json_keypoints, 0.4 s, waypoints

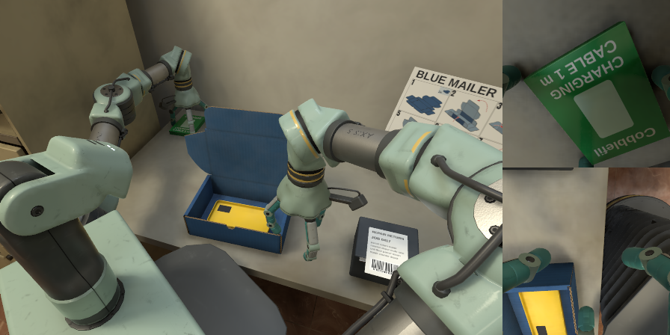R 364 -30 123, 0 0 -100, -100 0 0, 77, tips 0 -46 146, 41 23 147, -40 23 147. L 504 627 14, 0 0 -100, -53 85 0, 134, tips 0 75 146, 65 -38 147, -64 -37 147. Base. Camera 62 -273 615, 47 60 -64, 76 -65 -5
{"right": {"points": [364.3, -29.1, 243.0, 412.6, -29.8, 122.9, 315.6, -29.5, 123.1], "thumb": [0.0, -46.3, 146.4], "index": [40.6, 23.3, 146.7], "middle": [-40.2, 23.1, 146.9]}, "left": {"points": [503.4, 627.2, 133.7, 462.7, 692.1, 13.5, 544.6, 562.0, 13.8], "thumb": [0.0, 75.3, 146.3], "index": [64.9, -37.5, 146.6], "middle": [-64.3, -37.4, 146.7]}, "base": [0.0, 0.0, 0.000]}

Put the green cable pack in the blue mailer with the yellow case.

{"right": {"points": [364.4, -29.4, 243.0, 412.6, -30.0, 122.9, 315.8, -29.8, 123.1], "thumb": [0.0, -46.4, 147.1], "index": [41.1, 23.6, 147.0], "middle": [-39.7, 23.3, 146.8]}, "left": {"points": [503.5, 627.2, 133.1, 466.0, 687.1, 13.0, 541.5, 567.1, 13.2], "thumb": [0.0, 68.3, 146.3], "index": [60.0, -34.1, 146.6], "middle": [-60.3, -34.4, 146.7]}, "base": [-0.1, -0.1, 0.000]}
